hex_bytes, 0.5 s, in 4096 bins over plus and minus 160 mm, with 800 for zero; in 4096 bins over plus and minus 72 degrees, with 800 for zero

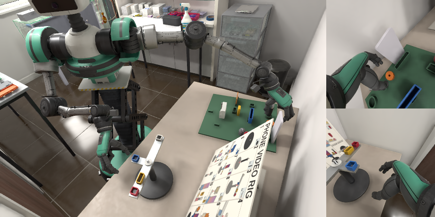R -248 639 403, 52 82 -25, -43 0 -90, 72, tips 15 3 124, 24 90 126, 6 91 125, -10 40 66, -21 39 60. L 427 651 593, 0 100 1, -69 -1 72, 57, tips 15 -11 124, 24 -83 125, 6 -83 125, -10 -40 67, -22 -39 60. Base. Camera 721, -8 68 73, 99 12 0

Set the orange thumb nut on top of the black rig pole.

8008008008008008003F680080080080080080080080080080080080080080080080382D8A480081980466B800800800800800800800800800800800800800800800800800800
